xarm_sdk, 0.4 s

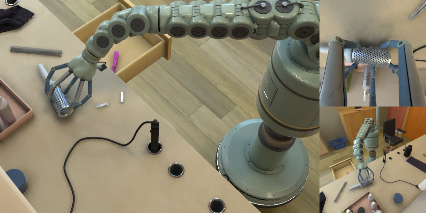R 871 33 944, 61 29 -74, 23 82 52, 80, tips 0 -58 191, 47 -15 191, 32 44 191, -16 21 191, -53 -17 191. Camera 639 847 2222, -7 -51 -86, -100 10 2
arm.set_servo_cartesian([871.1, 32.9, 944.4, 145.0, 25.4, 147.4])
arm.set_gripper_position(372)
arm.move_thumb(0.0, -57.7, 191.1)
arm.move_index(46.7, -15.2, 190.9)
arm.move_middle(31.8, 43.7, 191.1)
arm.move_ring(-15.6, 21.5, 191.1)
arm.move_little(-53.2, -17.3, 191.1)

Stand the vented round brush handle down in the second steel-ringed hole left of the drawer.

arm.set_servo_cartesian([859.1, 23.8, 996.4, 145.0, 25.0, 147.2])
arm.set_gripper_position(302)
arm.move_thumb(0.0, -41.9, 190.1)
arm.move_index(22.5, -7.4, 186.2)
arm.move_middle(16.9, 23.3, 187.4)
arm.move_ring(-1.1, 1.2, 181.8)
arm.move_little(-30.9, -9.9, 188.2)
